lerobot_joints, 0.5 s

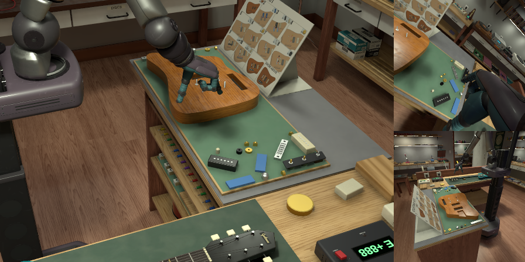R joints 15 23 -24 124 -91 -29 66, 437 -174 1113, 0 0 -100, 100 0 0, 72, tips 15 -12 123, 15 106 124, 6 44 74, -10 40 66, -22 39 60. Torso joints 869. Base. Camera -51 -1243 1831, 33 74 -58, 92 -39 2
{"j1.pos": 14.8, "j2.pos": 23.1, "j3.pos": -23.6, "j4.pos": 124.5, "j5.pos": -91.4, "j6.pos": -28.7, "j7.pos": 66.2, "grip.pos": 75, "thumb_x.pos": 15.1, "thumb_y.pos": -12.3, "thumb_z.pos": 123.0, "index_x.pos": 15.3, "index_y.pos": 105.5, "index_z.pos": 123.8, "middle_x.pos": 6.0, "middle_y.pos": 43.8, "middle_z.pos": 74.4, "ring_x.pos": -9.8, "ring_y.pos": 40.2, "ring_z.pos": 66.3, "little_x.pos": -21.7, "little_y.pos": 39.0, "little_z.pos": 59.9, "t1.pos": 868.7, "forward.pos": 0.0, "left.pos": 0.0, "turn_left.pos": 0.0}

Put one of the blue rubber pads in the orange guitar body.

{"j1.pos": 14.8, "j2.pos": 23.0, "j3.pos": -23.7, "j4.pos": 124.6, "j5.pos": -91.5, "j6.pos": -28.8, "j7.pos": 66.1, "grip.pos": 75, "thumb_x.pos": 14.9, "thumb_y.pos": -12.0, "thumb_z.pos": 123.1, "index_x.pos": 15.4, "index_y.pos": 105.6, "index_z.pos": 124.1, "middle_x.pos": 5.9, "middle_y.pos": 43.7, "middle_z.pos": 74.9, "ring_x.pos": -9.8, "ring_y.pos": 40.4, "ring_z.pos": 66.5, "little_x.pos": -21.4, "little_y.pos": 39.3, "little_z.pos": 60.3, "t1.pos": 868.7, "forward.pos": 109.8, "left.pos": 63.8, "turn_left.pos": -0.1}
